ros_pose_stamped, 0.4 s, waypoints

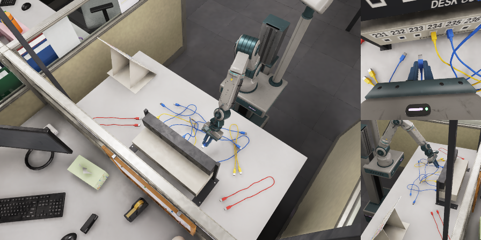R 586 61 104, 53 -3 -85, -7 -100 -1, 13. Base. Camera 1088 348 1431, -35 -33 -88, -63 77 -4
pose: {position: {x: 0.5861, y: 0.0610, z: 0.1037}, orientation: {x: 0.961, y: -0.036, z: 0.275, w: 0.007}}
gripper: {position: 0.0127}
base: {forward: 0.0000, left: 0.0000, turn_left: 0.000}

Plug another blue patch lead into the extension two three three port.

pose: {position: {x: 0.6262, y: 0.0563, z: 0.0936}, orientation: {x: 0.961, y: -0.010, z: 0.275, w: -0.001}}
gripper: {position: 0.0000}
